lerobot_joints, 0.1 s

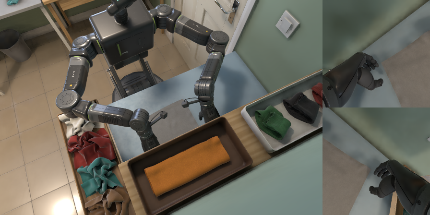R joints 107 30 -94 82 -109 72 -124, 639 -127 90, -8 0 -100, 100 -1 -8, 40, tips 15 19 124, 21 74 125, 4 74 125, -12 75 122, -28 76 109. L joints 97 31 -79 82 63 -78 51, 641 142 90, -8 -2 -100, -100 0 8, 40, tips 15 -19 124, 21 -74 125, 4 -74 125, -13 -75 122, -28 -77 110. Torso joints 193. Base. Camera 841 -172 1043, -36 16 -92, 46 89 -3
{"right_j1.pos": 106.8, "right_j2.pos": 29.6, "right_j3.pos": -93.9, "right_j4.pos": 81.6, "right_j5.pos": -109.5, "right_j6.pos": 71.7, "right_j7.pos": -123.8, "right_grip.pos": 42, "right_thumb_x.pos": 15.2, "right_thumb_y.pos": 19.3, "right_thumb_z.pos": 124.1, "right_index_x.pos": 21.2, "right_index_y.pos": 74.2, "right_index_z.pos": 125.4, "right_middle_x.pos": 3.6, "right_middle_y.pos": 74.5, "right_middle_z.pos": 125.3, "right_ring_x.pos": -12.4, "right_ring_y.pos": 74.8, "right_ring_z.pos": 121.6, "right_little_x.pos": -28.0, "right_little_y.pos": 76.2, "right_little_z.pos": 109.1, "left_j1.pos": 97.2, "left_j2.pos": 31.4, "left_j3.pos": -78.8, "left_j4.pos": 82.1, "left_j5.pos": 63.0, "left_j6.pos": -78.1, "left_j7.pos": 50.8, "left_grip.pos": 42, "left_thumb_x.pos": 15.0, "left_thumb_y.pos": -19.3, "left_thumb_z.pos": 124.3, "left_index_x.pos": 21.0, "left_index_y.pos": -74.1, "left_index_z.pos": 125.1, "left_middle_x.pos": 3.9, "left_middle_y.pos": -74.4, "left_middle_z.pos": 125.5, "left_ring_x.pos": -12.8, "left_ring_y.pos": -75.2, "left_ring_z.pos": 121.8, "left_little_x.pos": -27.6, "left_little_y.pos": -77.2, "left_little_z.pos": 109.6, "t1.pos": 192.5, "forward.pos": 0.0, "left.pos": 0.0, "turn_left.pos": 0.0}

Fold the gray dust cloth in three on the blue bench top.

{"right_j1.pos": 107.7, "right_j2.pos": 34.1, "right_j3.pos": -94.4, "right_j4.pos": 92.1, "right_j5.pos": -112.1, "right_j6.pos": 73.3, "right_j7.pos": -117.5, "right_grip.pos": 42, "right_thumb_x.pos": 15.3, "right_thumb_y.pos": 19.0, "right_thumb_z.pos": 124.2, "right_index_x.pos": 21.2, "right_index_y.pos": 74.3, "right_index_z.pos": 125.3, "right_middle_x.pos": 3.6, "right_middle_y.pos": 74.5, "right_middle_z.pos": 125.2, "right_ring_x.pos": -12.4, "right_ring_y.pos": 74.8, "right_ring_z.pos": 121.5, "right_little_x.pos": -28.0, "right_little_y.pos": 76.4, "right_little_z.pos": 109.1, "left_j1.pos": 97.7, "left_j2.pos": 35.7, "left_j3.pos": -80.2, "left_j4.pos": 92.7, "left_j5.pos": 61.5, "left_j6.pos": -79.5, "left_j7.pos": 57.2, "left_grip.pos": 42, "left_thumb_x.pos": 15.1, "left_thumb_y.pos": -19.1, "left_thumb_z.pos": 124.3, "left_index_x.pos": 20.9, "left_index_y.pos": -74.2, "left_index_z.pos": 125.1, "left_middle_x.pos": 3.9, "left_middle_y.pos": -74.4, "left_middle_z.pos": 125.5, "left_ring_x.pos": -12.8, "left_ring_y.pos": -75.3, "left_ring_z.pos": 121.7, "left_little_x.pos": -27.7, "left_little_y.pos": -77.4, "left_little_z.pos": 109.6, "t1.pos": 193.8, "forward.pos": 0.2, "left.pos": 0.0, "turn_left.pos": 0.0}
